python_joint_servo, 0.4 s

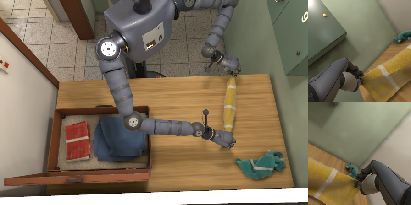R joints 63 21 -83 69 24 -17 47, 704 12 163, 39 28 -88, 71 52 48, 0, tips 17 36 124, 22 51 126, 6 49 125, -13 47 121, -27 49 109. L joints 30 63 -73 130 -19 -92 103, 458 315 164, 42 24 -87, -76 -43 -48, 0, tips 15 -39 124, 22 -53 126, 3 -50 127, -12 -47 122, -28 -49 109. Torso joints 799. Base. Camera 661 -430 1402, -28 21 -94, 65 76 -2
right.servo_j([1.094, 0.367, -1.452, 1.205, 0.423, -0.300, 0.822])
right.gripper.move(0.000)
right.move_thumb(0.017, 0.036, 0.124)
right.move_index(0.022, 0.051, 0.126)
right.move_middle(0.006, 0.049, 0.125)
right.move_ring(-0.013, 0.047, 0.121)
right.move_little(-0.027, 0.049, 0.109)
left.servo_j([0.531, 1.094, -1.271, 2.272, -0.328, -1.606, 1.796])
left.gripper.move(0.000)
left.move_thumb(0.015, -0.039, 0.124)
left.move_index(0.022, -0.053, 0.126)
left.move_middle(0.003, -0.050, 0.127)
left.move_ring(-0.012, -0.047, 0.122)
left.move_little(-0.028, -0.049, 0.109)
torso.move(0.799)
base.move(0.000, 0.000, 0.000)

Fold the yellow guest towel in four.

right.servo_j([1.103, 0.348, -1.469, 1.163, 0.439, -0.249, 0.808])
right.move_thumb(0.021, 0.080, 0.098)
right.move_index(0.018, 0.024, 0.111)
right.move_middle(0.005, 0.037, 0.118)
left.servo_j([0.517, 1.080, -1.277, 2.271, -0.362, -1.646, 1.808])
left.move_thumb(0.022, -0.081, 0.098)
left.move_index(0.018, -0.025, 0.112)
left.move_middle(0.006, -0.035, 0.118)
